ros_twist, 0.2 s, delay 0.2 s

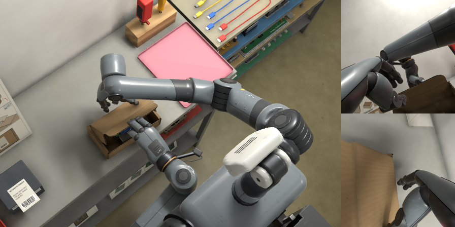R 531 -37 90, -43 -39 -81, 60 54 -59, 96, tips 17 -10 121, 29 106 123, 6 107 125, -13 40 66. L 402 3 200, 72 -6 -69, -69 -10 -72, 26, tips 16 -25 123, 25 -68 125, 6 -68 125, -13 -40 67. Camera 49 386 1544, 22 -33 -92, -66 -74 11

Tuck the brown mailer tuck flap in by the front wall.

right_twist: {linear: {x: 0.000, y: 0.000, z: 0.000}, angular: {x: 0.00, y: 0.00, z: 0.00}}
right_gripper: {position: 0.096}
right_thumb: {thumb_x: 0.000, thumb_y: 0.000, thumb_z: 0.000}
right_index: {index_x: 0.000, index_y: 0.000, index_z: 0.000}
right_middle: {middle_x: 0.000, middle_y: 0.000, middle_z: 0.000}
right_ring: {ring_x: 0.000, ring_y: 0.000, ring_z: 0.000}
left_twist: {linear: {x: 0.003, y: -0.009, z: 0.003}, angular: {x: 0.07, y: 0.00, z: -0.05}}
left_gripper: {position: 0.026}
left_thumb: {thumb_x: 0.000, thumb_y: 0.000, thumb_z: 0.000}
left_index: {index_x: 0.000, index_y: 0.000, index_z: 0.000}
left_middle: {middle_x: 0.000, middle_y: 0.000, middle_z: 0.000}
left_ring: {ring_x: 0.000, ring_y: 0.000, ring_z: 0.000}
